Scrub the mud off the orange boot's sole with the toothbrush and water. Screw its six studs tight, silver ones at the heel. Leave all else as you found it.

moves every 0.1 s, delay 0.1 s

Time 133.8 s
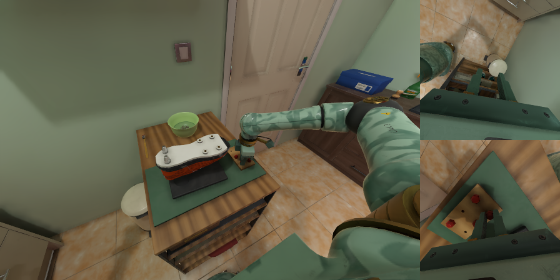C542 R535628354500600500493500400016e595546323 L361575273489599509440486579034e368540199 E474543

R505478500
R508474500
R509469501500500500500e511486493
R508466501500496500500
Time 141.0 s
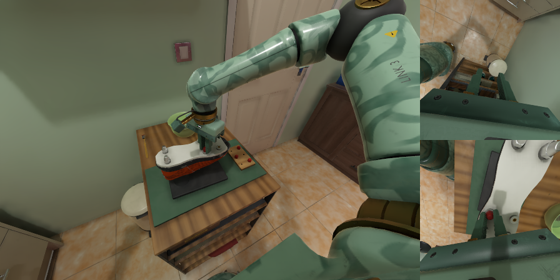C542 R494589335500600500421500562016e561505326 L361575273489599509440486579034e368540198 E474543

hold
R500499500500496500500
R500500500500475500500
R500500500500453499500
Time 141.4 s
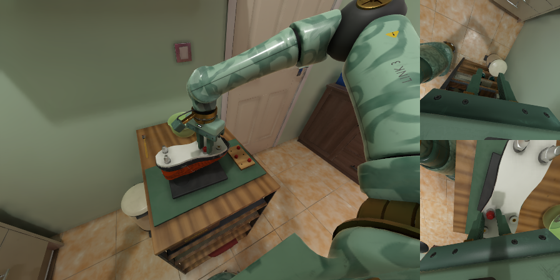C542 R494588335500600500417499556026e561505327 L361575273489599509440486579034e368540199 E474543

R501500499500442499500
R501500500500440500500
R500500500500439500500
R500500500501440500500
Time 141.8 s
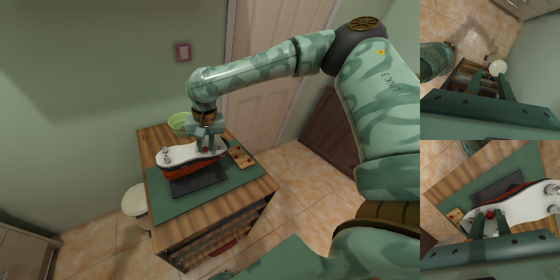C542 R494588335500600500403500474026e564513330 L361575273489599509440486579034e368540199 E474543

R500500499501441500500
R501500499500441500500
R501500500500439500500
R500500500500439500500
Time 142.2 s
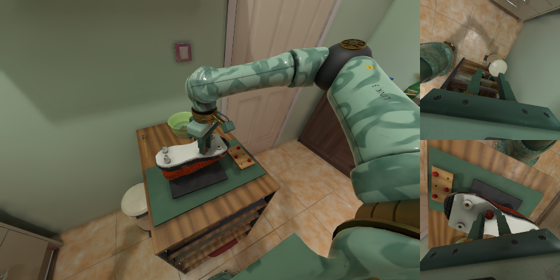C542 R494588335500600500471500404026e566523333 L361575273489599509440486579034e368540199 E474543

R500500500501440500500
R500500499501440500500
R501500499500441500500
R501500499500440500500
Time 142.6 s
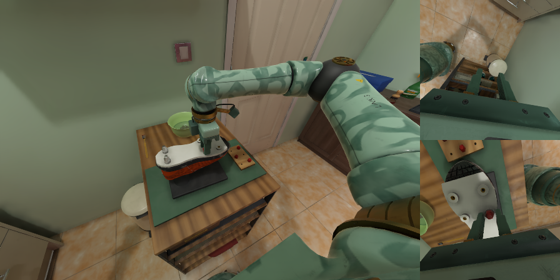C542 R494589335500600500547500412026e567529334 L361575273489599509440486579034e368540199 E474543

R500500500501441500500
R500500500501441500500
R500500500500439500500
R501500499500440500500
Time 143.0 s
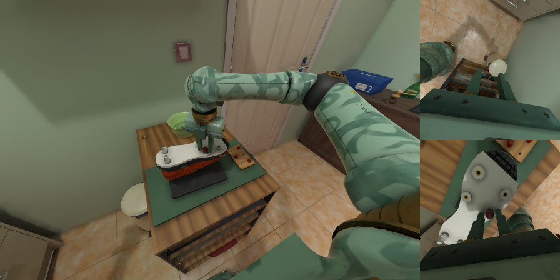C542 R494589335500600500600500492026e567538334 L361575273489599509440486579034e368540199 E474543

R501500499501440500500
R500499500501440500500
R500499500501439500500
R500500499500439500500
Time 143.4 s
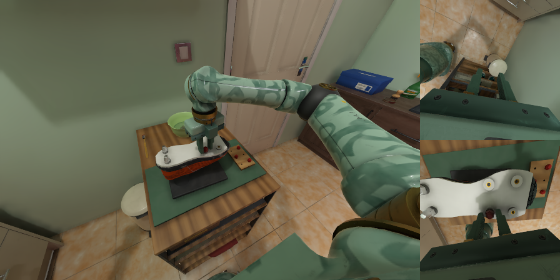C542 R494588335500600500568500573026e566545334 L361575273489599509440486579034e368540199 E474543

R500500499500440500500
R500500500500440500500
R501500500501441500500
R501500500501441500500
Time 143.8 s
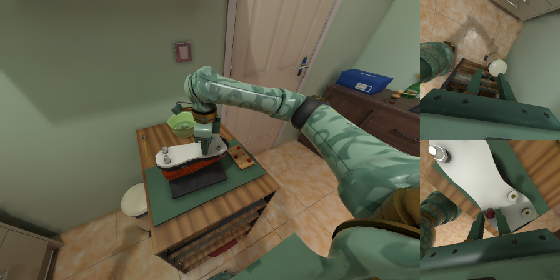C542 R494589335500600500496500600026e565550334 L361575273489599509440486579034e368540199 E474543

R500500499500440500500e493519498
R500500499500444499500
R500500500500465500500
R500499500500487500474
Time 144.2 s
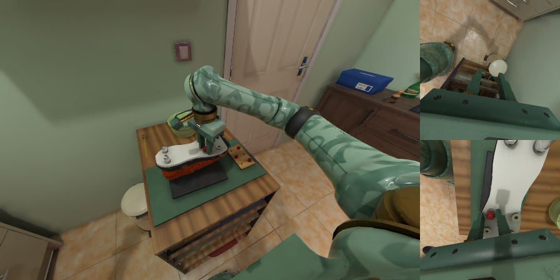C542 R494588335500600500424500565026e563558333 L361575273489599509440486579034e368540199 E474543

hold
hold
hold
hold
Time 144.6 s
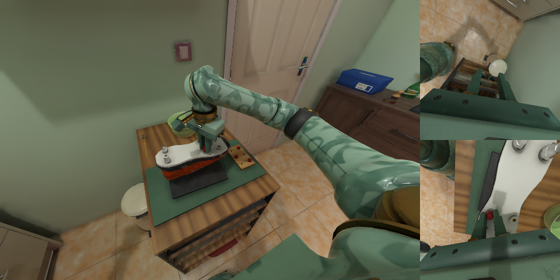C542 R494588335500600500421500561016e562558333 L361575273489599509440486579034e368540199 E474543

hold
R501499499500525500500
R501499499500550500500e505486502
R501500499500560500500
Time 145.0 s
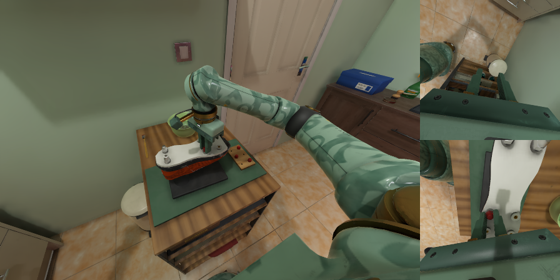C542 R494588335500600500438500578016e563557333 L361575273489599509440486579034e368540199 E474543

R501500499500562500500
R501500499499561500500
R501500499499562500500
R501500499499560500500
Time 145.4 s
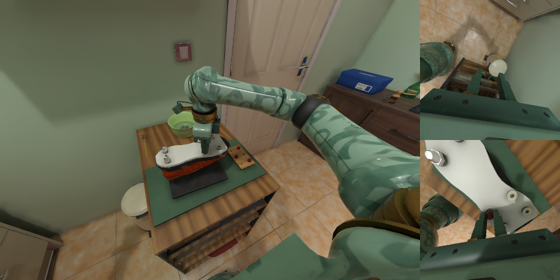C542 R494589335500600500523500597016e565550334 L361575273489599509440486579034e368540199 E474543

R501500499499561500500
R501500499499561500500
R501500498499561500500
R501500498499561500500
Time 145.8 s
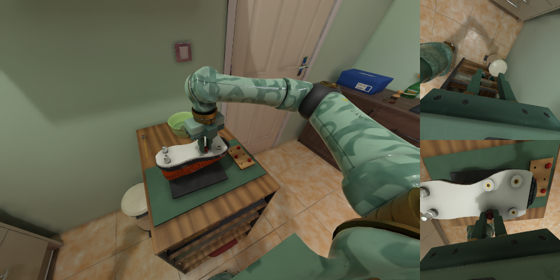C542 R494589335500600500594500533016e567540334 L361575273489599509440486579034e368540199 E474543

R501500498499561500500
R501500498499561500500
R501500498499561500500
R500500498499561500500
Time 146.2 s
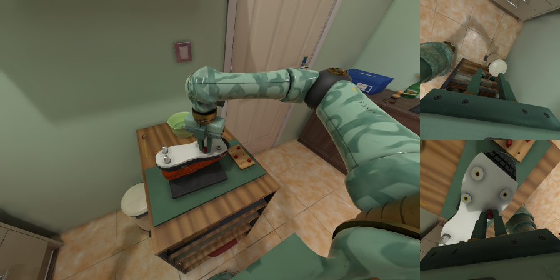C542 R494589335500600501590500456016e567534334 L361575273489599509440486579034e368540199 E474543

R500500498499561500500
R500500498499560500500
R500500498499560500500
R500500498499560501500
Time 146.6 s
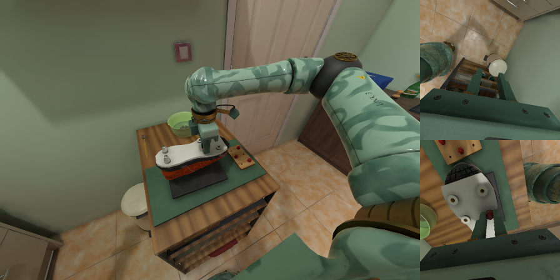C542 R494589335500600501510501401016e566525333 L361575273489599509440486579034e368540199 E474543

R500500498499560501500
R500500498499561501500
R500500498499561500500
R500500499499559500500
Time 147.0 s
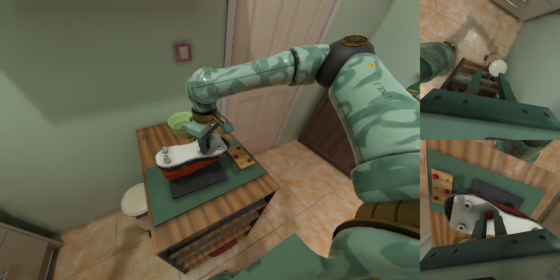C542 R494589335500600501437501423016e566520332 L361575273489599509440486579034e368540199 E474543

R500500499499560501500
R500500499499560500500
R500500499499561500500
R500500498499560500500
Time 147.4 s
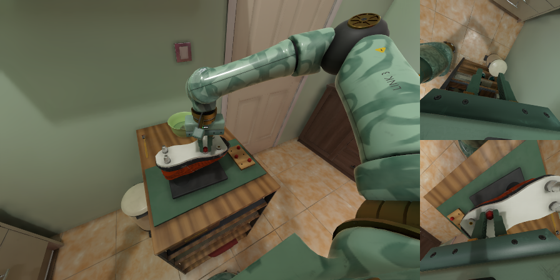C542 R494589335500600500400500501016e563512330 L361575273489599509440486579034e367540199 E474543

R500500499500555500500
R500500499500535500500
R500500499500513501510
R500500499500502501500
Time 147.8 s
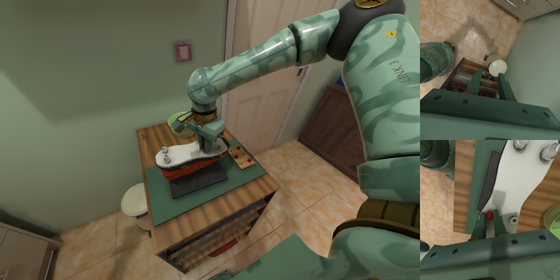C542 R494589335500600500421500561025e561505327 L361575273489599509440486579034e368540199 E474543

hold
hold
hold
hold
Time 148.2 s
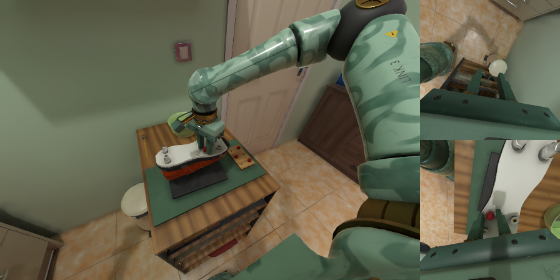C542 R494589335500600500421500562026e561505327 L361575273489599509440486579034e368540199 E474543

R501499499500475500500
R501499499500450500500
R501500500500440499500
R500500500501440500500
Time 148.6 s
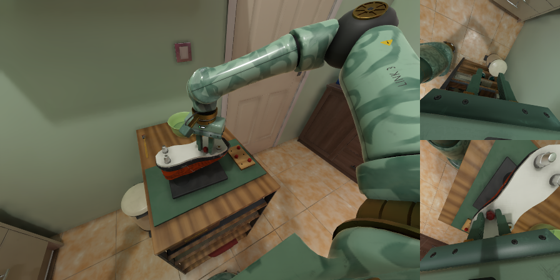C542 R494589335500600500400500508026e563511329 L361575273489599509440486579034e367540199 E474543

R500500500501439500500
R500500499500439500500
R500500500500440500500
R501500500501440500500
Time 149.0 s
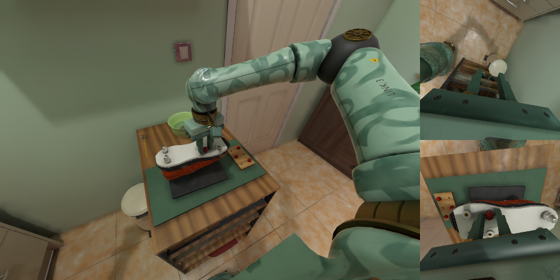C542 R494589335500600500432500427026e565519332 L361575273489599509440486579034e368540199 E474543

R501500500501440500500
R500500499500440500500
R500499499500440500500
R500500500501440500500
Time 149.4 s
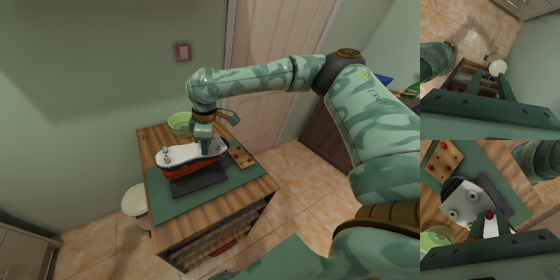C542 R494589335500600500504500400026e567525333 L361575273489599509440486579034e368540199 E474543

R501500500501440500500
R501500499501440500500
R500500499500440500500
R500500500500441500500
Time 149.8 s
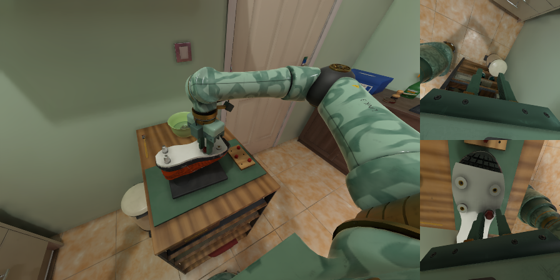C542 R494589335500600500586500449026e567534334 L361575273489599509440486579034e368540199 E474543

R500500500501439500500
R501500500501440500500
R501499499501440500500
R500499499500439500500
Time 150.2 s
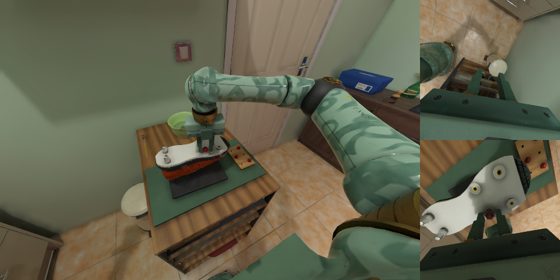C542 R494589335500600500593500536026e567541334 L361575273489599509440486579034e368540199 E474543

R500500500500440500500
R500500500501441500500
R500500499501441500500
R500500499500440500500
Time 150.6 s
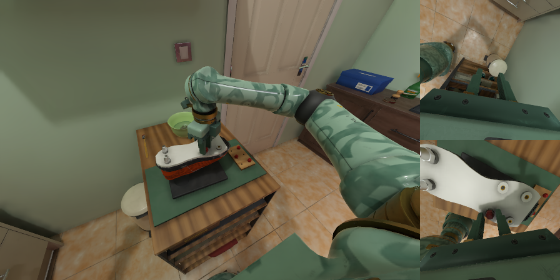C542 R494589335500600500541500591026e566546334 L361575273489599509440486579034e368540199 E474543

R501500500500439500500
R501500500500440500500e494520498
R500500499501440500500
R500500499501444500500
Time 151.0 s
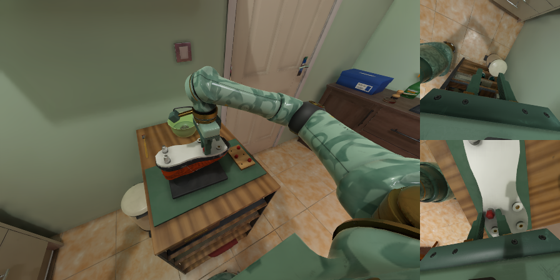C542 R494589335500600500453500588026e564554333 L361575273489599509440486579034e368540199 E474543

R500499500500465500500
R500500500500488499474
hold
R500499499500500500500
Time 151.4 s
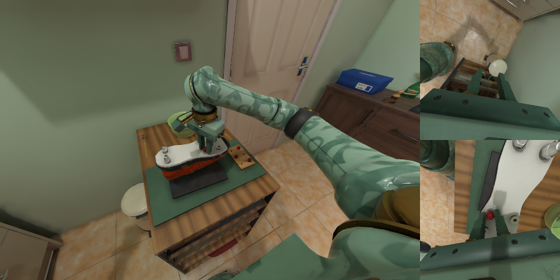C542 R494589335500600500421500561016e562558333 L361575273489599509440486579034e368540199 E474543

R501499499
hold
hold
R501499499500525500500
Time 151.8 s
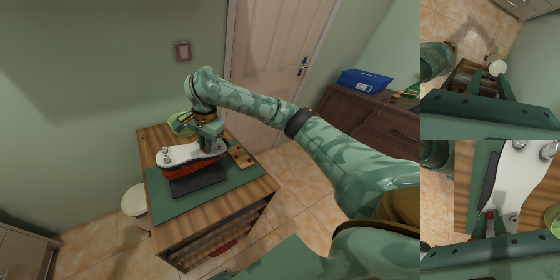C542 R494589335500600500421500561016e562558333 L361575273489599509440486579034e368540199 E474543

R501499499500550500500e505487502
R501499499500559500500
R501499499500561500500
R501499499500562500500
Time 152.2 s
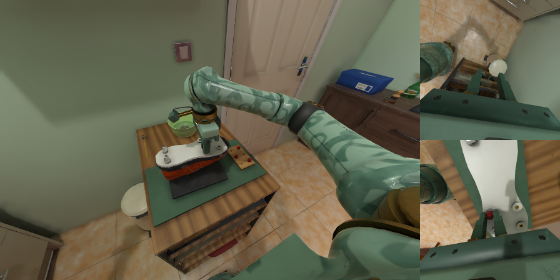C542 R494589335500600500477500597016e564554333 L361575273489599509440486579034e368540199 E474543

R501499499499561500500
R501499499499560500500
R501499499500561500500
R501499499500562500500
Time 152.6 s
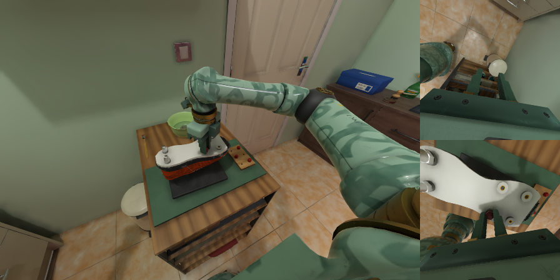C542 R494589335500600500570500572016e566544334 L361575273489599509440486579034e368540199 E474543

R501499499500561500500
R501499499500561500500
R501499499499561500500
R501500499499561500500
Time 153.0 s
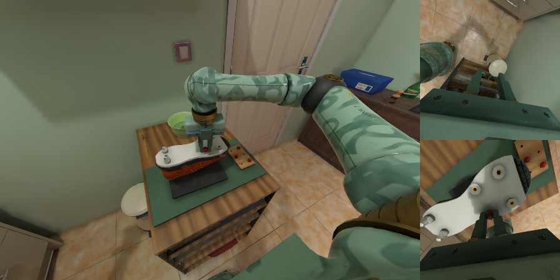C542 R494589335500600500599500490016e567536334 L361575273489599509440486579034e368540199 E474543

R501500499500561500500
R501500499500561500500
R501500499499559500500
R500500499499559500500
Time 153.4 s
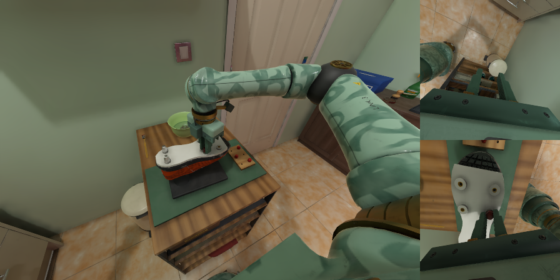C542 R494589335500600500554500416016e567529333 L361575273489599509440486579034e368540199 E474543

R500500499499560500500
R500500499499560500500
R501500498500560500500
R501500498500559500500
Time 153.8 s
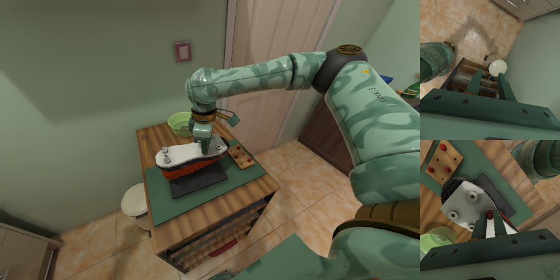C542 R494589335500600500478500402016e566523333 L361575273489599509440486579034e368540199 E474543

R500500498499559500500
R500500498499560500500
R500500498499559500500
R500500498499559500500
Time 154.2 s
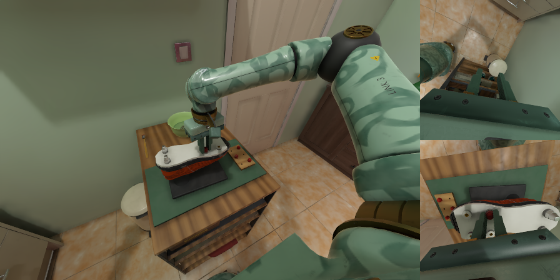C542 R494589335500600500406500466016e564514330 L361575273489599509440486579034e368540199 E474543

R500500498499559500500
R500500498499560500500
R500500498500559500500
R500500498500560500500
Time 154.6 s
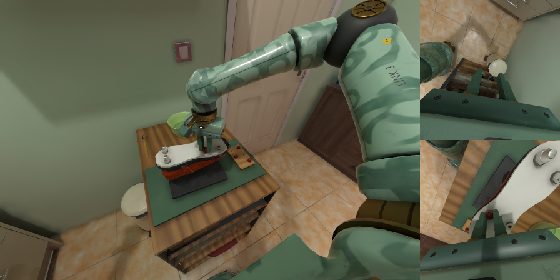C542 R494589335500600501414500552016e561506327 L361575273489599509440486579034e368540199 E474543

R500500498499556501500
R500500498499536501500
R501500499500514500500
hold
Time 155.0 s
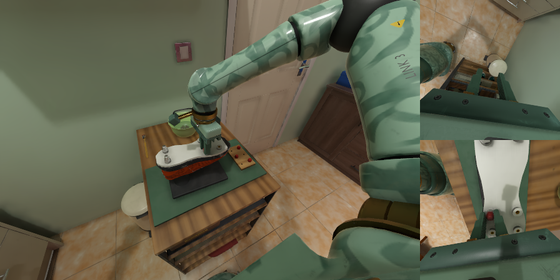C542 R494589335499600500453500588018e559501325 L361575273489599509440486579034e368540199 E474543

hold
R501500499500500499510
R501500499500500499508
R501499500500500500500
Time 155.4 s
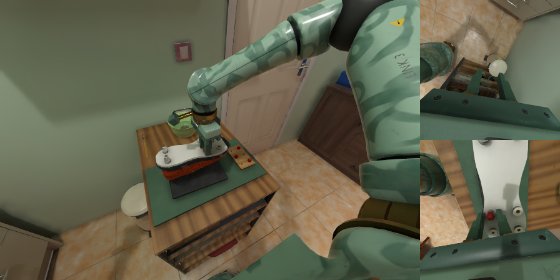C542 R494589335500600500453500588026e558501325 L361575273489599509440486579034e368540199 E474543

hold
hold
hold
hold
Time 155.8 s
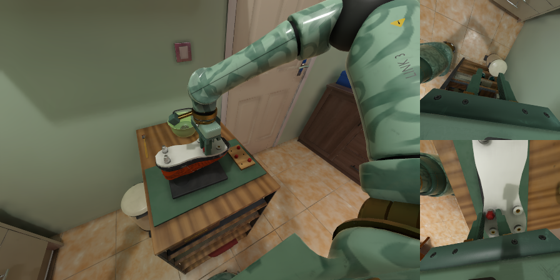C542 R494589335500600500453500588026e558501325 L361575273489599509440486579034e368540199 E474543

R502487500500477500500
R506477503500454500510
R518479513501445500500
R531488523501444500500
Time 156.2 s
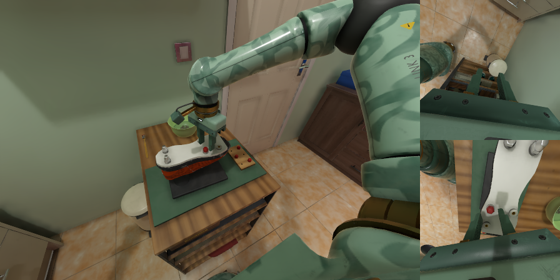C542 R498582338500600500414500551036e566504326 L361575273489599509440486579034e368540199 E474543

R539494529500445500500
R542497531500445500500
R541499530501445499500
R542500530501443499500
